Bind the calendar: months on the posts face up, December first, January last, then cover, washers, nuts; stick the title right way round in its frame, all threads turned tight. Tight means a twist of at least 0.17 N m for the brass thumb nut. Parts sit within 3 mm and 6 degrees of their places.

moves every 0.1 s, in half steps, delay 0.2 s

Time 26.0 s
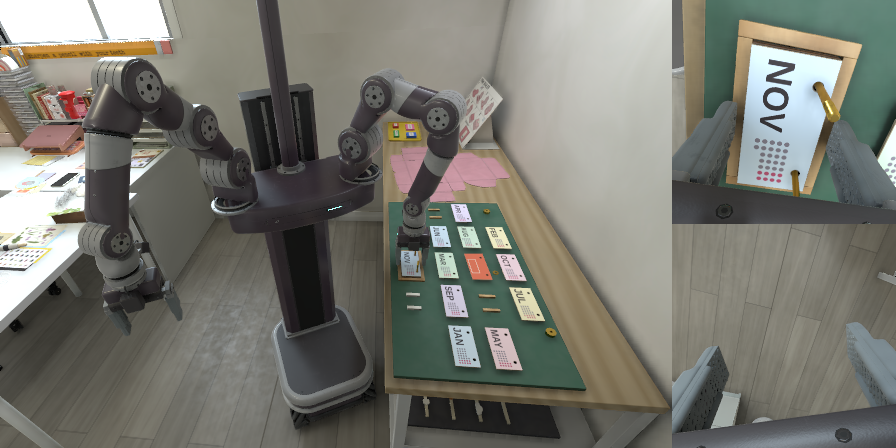C536 R393649374500600500594500533094e406537414 L549697467500600500599500490072e558569462

L545438498
L581472496
Re500502500 L603492495e549496518
Re500500502 L605502495e567504506
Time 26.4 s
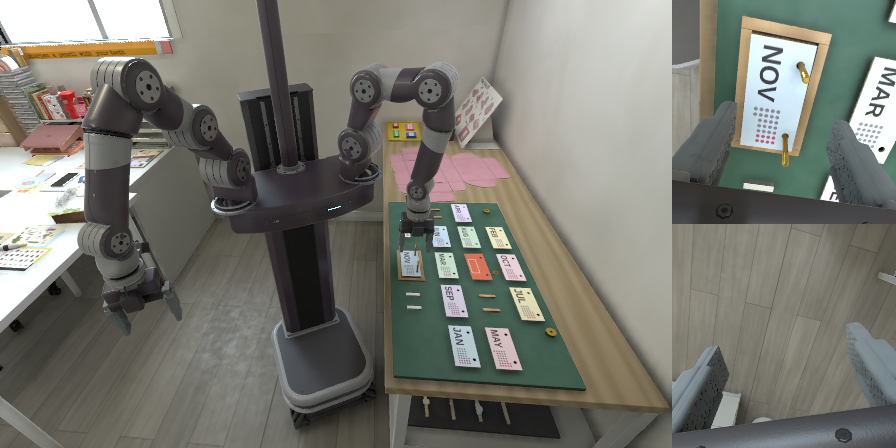C536 R392649374500600500594500533094e406537414 L555684466500600500599499490072e556556468

Re501500504 L581506496e561508499
Re501500504 L557506498e551508497
Re501500504 L547504500e544506496
L545504500
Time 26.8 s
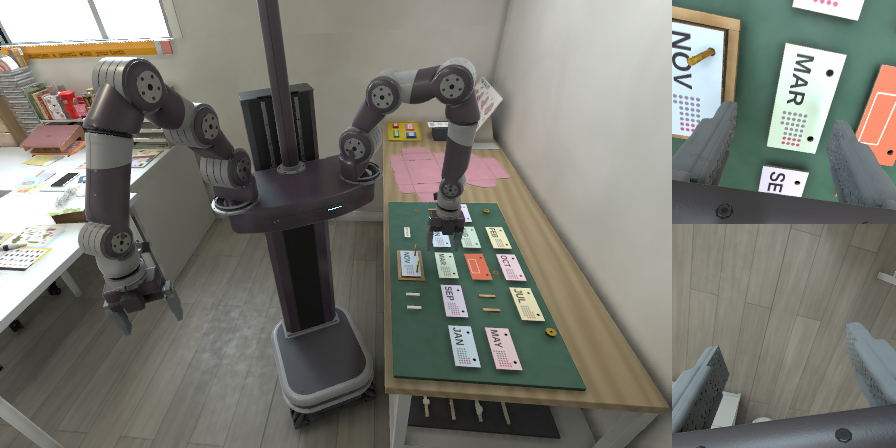C536 R393649374500600500594500533094e406537414 L575684465499600500599501490072e569557468

L547506498
L549506497
L549506497
L551506497
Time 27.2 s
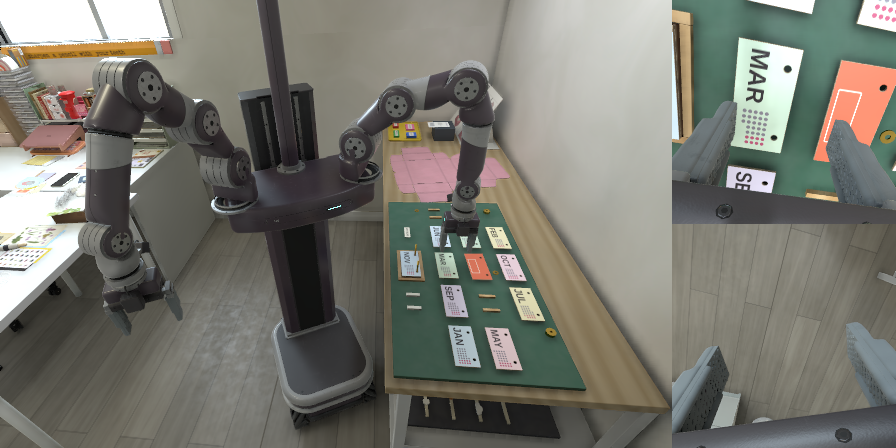C536 R393649374500600500594500533094e406537414 L586686464500600500599500490072e574560469

L567508497
L585510495
L599510494498500500500
L601512494
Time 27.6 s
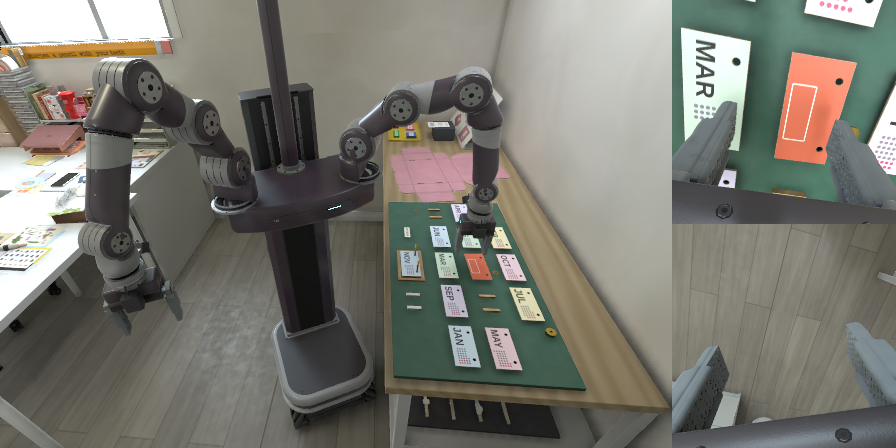C536 R392649374500600500594500533094e406537414 L599688463500600500599500490072e579566471

L593510496
L579508497
L559506497
L536502498
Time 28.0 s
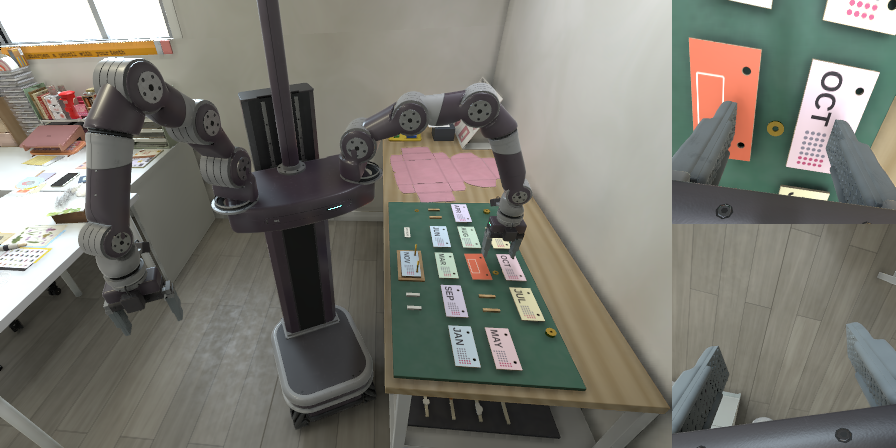C536 R393649374500600500594500533094e406537414 L621691462499600500599501490072e585577472

L518500500
hold
hold
hold
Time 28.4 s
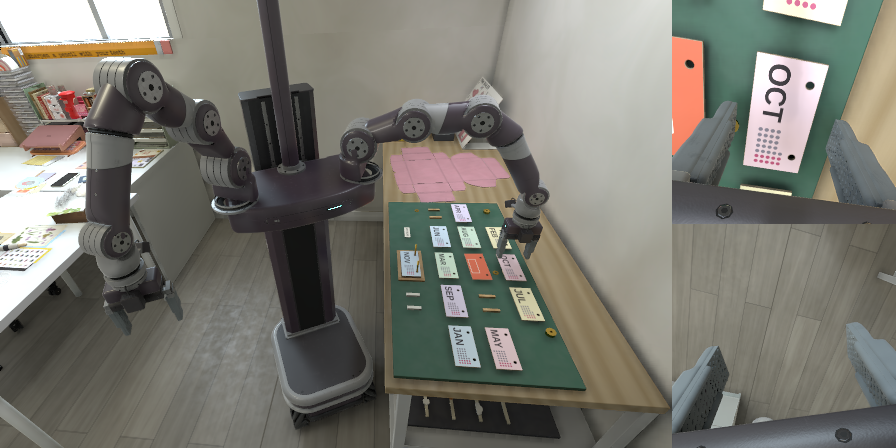C536 R393649374500600500594500533094e406537414 L628692461499600500599501490072e586580472

hold
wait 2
L498496500
hold
L498498500
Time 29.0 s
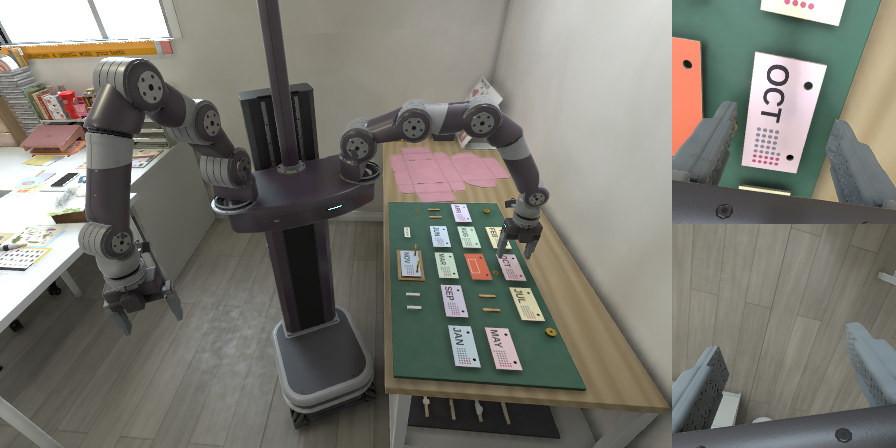C536 R393649374500600500594500533094e406537414 L628692461500600500599500490072e586580472

hold
L498500500
L498506498
L497514495
L496526491
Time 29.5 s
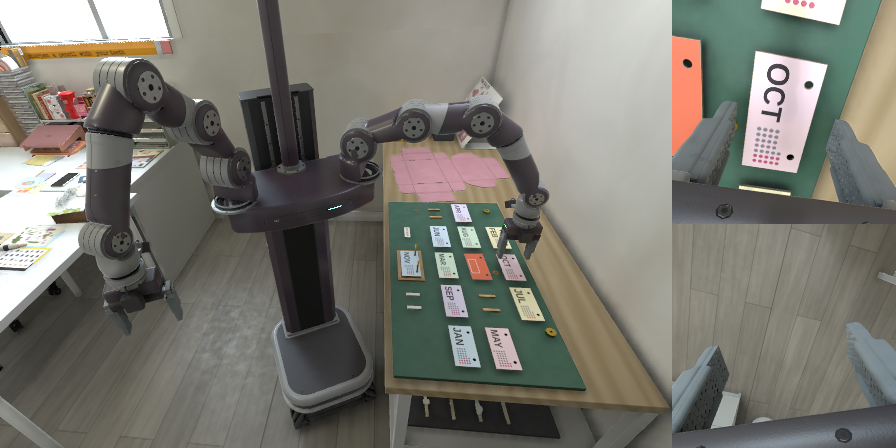C536 R393649374500600500594500533094e406537414 L628693461500600500599500490072e586581472

L496532491500502498500
L497530495
L496522499
L498510500
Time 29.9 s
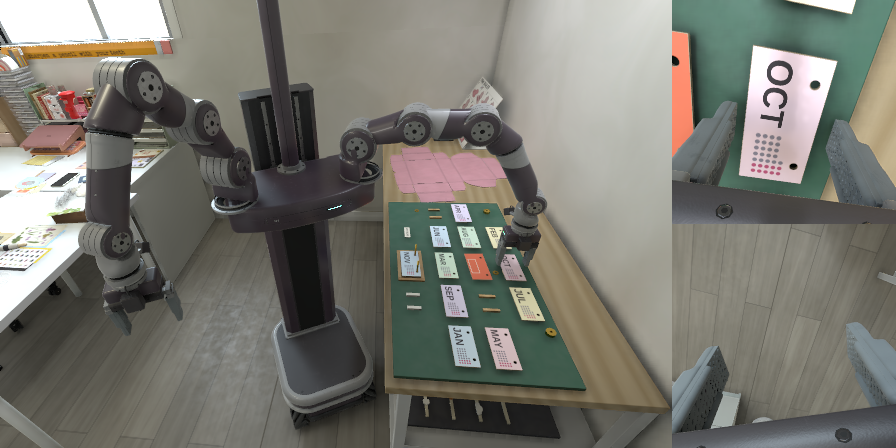C536 R393649374500600500594500533094e406537414 L627699459500600500599500489072e587586471

L498502500500500500486
L498498498
hold
L500498500500500500497
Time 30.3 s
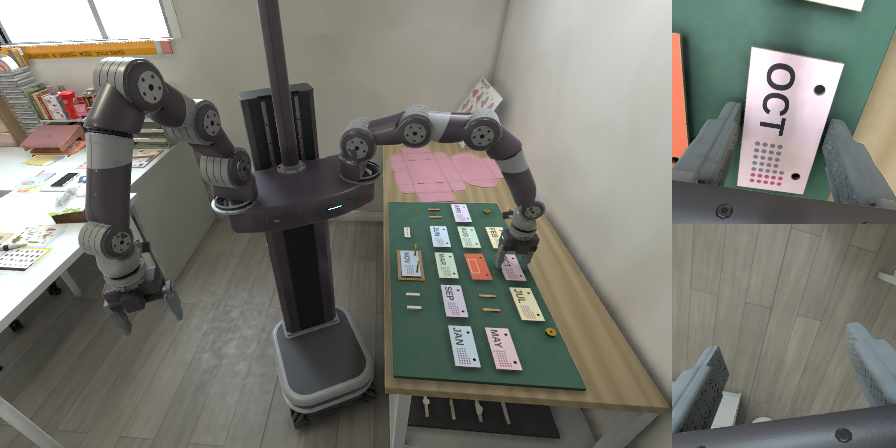C536 R393649374500600500594500533094e406537414 L627701458500600500599500489058e587588470

hold
L498498500
L496494501
L496480501
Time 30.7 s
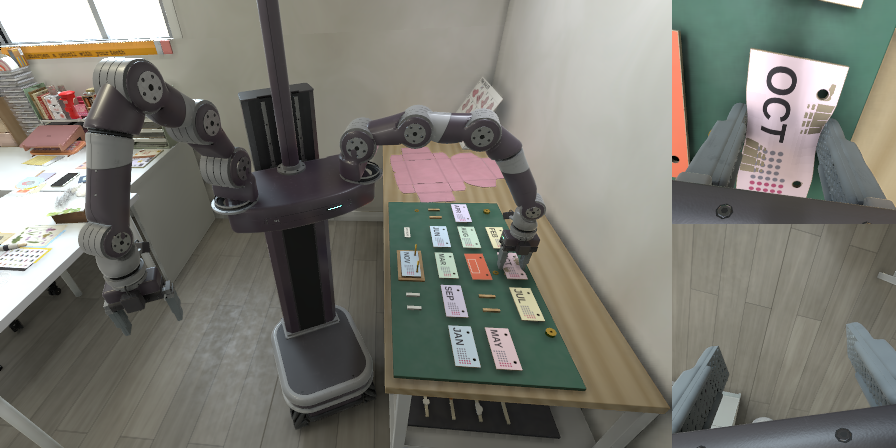C536 R393649374500600500594500533094e406537414 L627701458500600500599500489056e587588470

L486464503
L454458506500500500503
L422460509
L402468512
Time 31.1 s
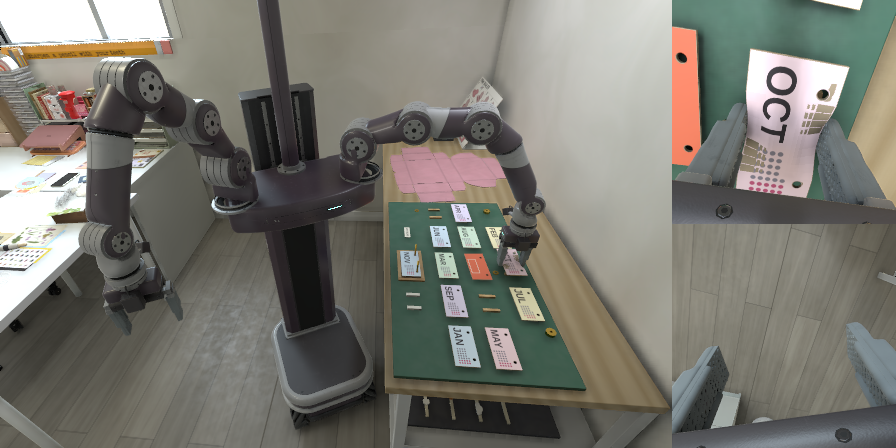C536 R393649374500600500594501533094e406537414 L623695459500600500599500489059e585580470

L394476513500498500497
L390478514
L390480512
L390482514
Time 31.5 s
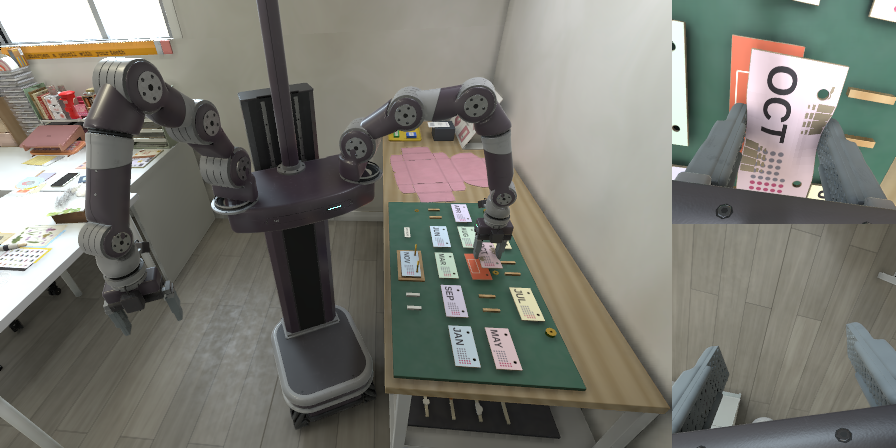C536 R393649374500600500594500533094e406537414 L601689461501600500599499490056e578566469

L390482514
L390482514
Re500500502 L390484514500500502503e467478483
L388490513500500502500
